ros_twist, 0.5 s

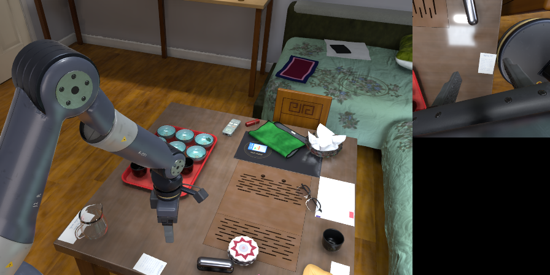R 478 12 185, -1 0 -100, -73 -68 1, 76. Base. Camera 102 -471 930, 58 55 -60, 69 -72 1

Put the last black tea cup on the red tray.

twist: {linear: {x: 0.001, y: -0.001, z: 0.000}, angular: {x: 0.00, y: 0.00, z: 0.00}}
gripper: {position: 0.076}
cmd_vel: {linear: {x: 0.104, y: -0.236}, angular: {z: 0.185}}
